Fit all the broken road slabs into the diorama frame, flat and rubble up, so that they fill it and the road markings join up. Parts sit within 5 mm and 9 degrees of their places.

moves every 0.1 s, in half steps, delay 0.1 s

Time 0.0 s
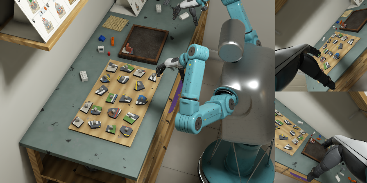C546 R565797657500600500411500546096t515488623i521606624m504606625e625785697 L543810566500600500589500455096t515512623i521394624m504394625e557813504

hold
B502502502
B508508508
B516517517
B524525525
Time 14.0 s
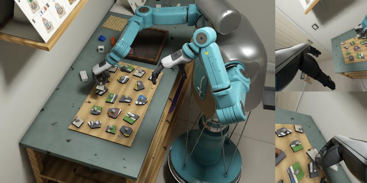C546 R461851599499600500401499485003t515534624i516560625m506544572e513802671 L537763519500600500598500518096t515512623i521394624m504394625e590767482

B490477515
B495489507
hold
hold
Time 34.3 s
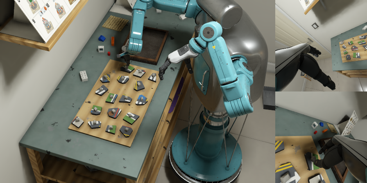C546 R491865653500600500473500596013t515527624i515566625m506544574e515788691 L541763523500600500598500521096t515512623i521394624m504394625e595767488

R498514501500498500500
R498528501t501501500
R500532500
R500528500t501502500i500498500
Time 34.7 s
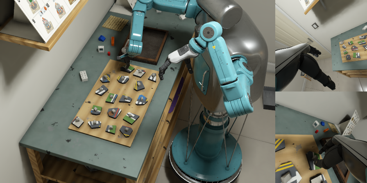C546 R491870653500600500473500596012t515528624i515566625m506544574e515791690 L541763523500600500598500521096t515512623i521394624m504394625e595767488

R500518500t500502500
R500510500t500502500
R500506500t500505500i500495500
R500502500
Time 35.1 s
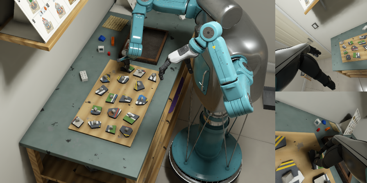C546 R491873653500600500473500596007t515532625i516563626m506544574e514792690 L541763523500600500598500521096t515512623i521394624m504394625e595767488

Rt499505500i500495500
Rt500505500i501495500
Rt500501499i500498499
R500496500m500499499
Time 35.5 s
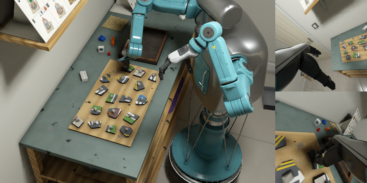C546 R491872653500600500473500596004t515533625i516560626m506544574e514792690 L541763523500600500598500521096t515512623i521394624m504394625e595767488

R500480500
R501458502500502500500m500500498
R510430510500510500500
R523414522500522500500e513440525
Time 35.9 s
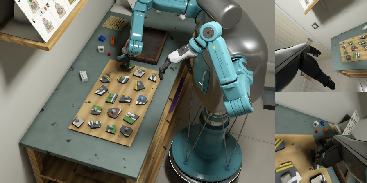C546 R492864654500600500476500597005t515533624i516560625m507544572e515788692 L541763523500600500598500521096t515512623i521394624m504394625e595767488

R539428536500538500500e516442526
R552450547502552499500e520448533
R559474552501558497500e520466537
R561490551501560497500e519486544
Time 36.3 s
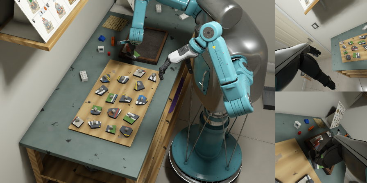C546 R504852664499600499515501599005t515533624i516560625m507544572e519777699 L541763523500600500598500521096t515512623i521394624m504394625e595767488

R560500550501560497500t501502500e519500549
R561502547502560499500
R562504544502560499500
R561510542501558497500
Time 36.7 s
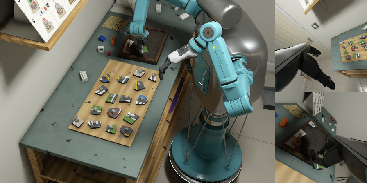C546 R515852673499600500551500586004t516533624i516560625m507544572e524778710 L541763523500600500598500521096t515512623i521394624m504394625e595767488

R555520539499554498500
R546528532500546500500
R534534521502532499500
R520532512501518497500
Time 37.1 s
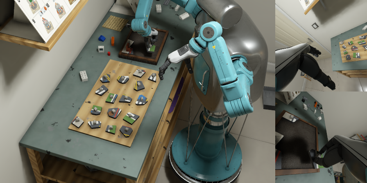C546 R525857679500600500576500565004t516533624i516560625m507544572e530782720 L541763523500600500598500521096t515512623i521394624m504394625e595767488

R507520505499508498500
hold
R500500500500500500500
R500500500
R500504500
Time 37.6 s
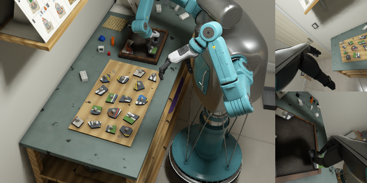C546 R526860680500600500579500562004t516533624i516560625m507544572e530784721 L541763523500600500598500521096t515512623i521394624m504394625e595767488

R500518500498498501500
R500534500496496502500
R500532500
R500522500
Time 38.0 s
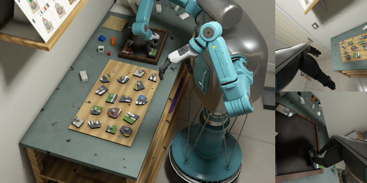C546 R526866680499600498578501563004t516533624i516560625m507544572e530786721 L541763523500600500598500521096t515512623i521394624m504394625e595767488

R500516500499500503500
R500514500
R502510499
R503508496
